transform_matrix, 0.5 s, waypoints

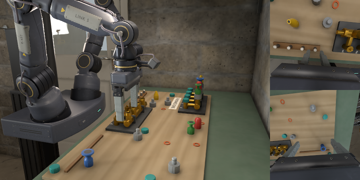R 467 -286 196, 0 0 -100, 1 -100 0, 110. L 296 281 79, 0 0 -100, 1 -100 0, 34. Base. Camera 715 -909 447, -32 91 -27, 94 33 -3
right matrix: 1.000 0.010 0.002 0.467 0.010 -1.000 0.002 -0.286 0.002 -0.002 -1.000 0.196; gripper: 0.110
left matrix: 1.000 0.008 0.002 0.296 0.008 -1.000 0.000 0.281 0.002 0.000 -1.000 0.079; gripper: 0.034
base: 0.000 0.000 0.000

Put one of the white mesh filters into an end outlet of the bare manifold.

right matrix: 1.000 0.010 0.002 0.468 0.010 -1.000 0.002 -0.286 0.002 -0.002 -1.000 0.196
left matrix: 1.000 0.008 0.000 0.293 0.008 -1.000 0.000 0.280 0.000 0.000 -1.000 0.046
